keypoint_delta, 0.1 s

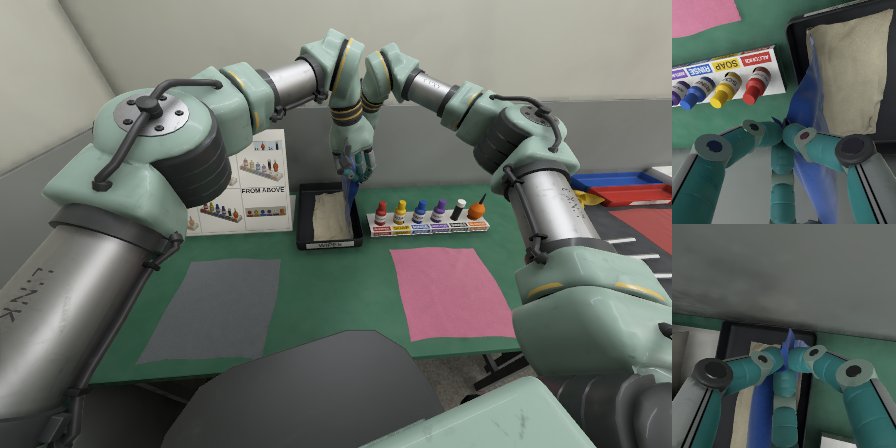R 38 281 670, -27 82 51, 88 42 -22, 2, tips 0 -9 147, 8 6 146, -7 5 147. L 54 289 482, 21 96 20, -91 27 -33, 2, tips 0 8 146, 9 -5 147, -7 -6 146. Base. Head -17 43. Camera 507, 0 69 73, 100 0 0

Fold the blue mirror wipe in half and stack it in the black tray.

R502501501502502497494499499t500504498i496497498m504497498 L502501500505500502496502499t500496498i495503498m504503498 B500500500 E500500
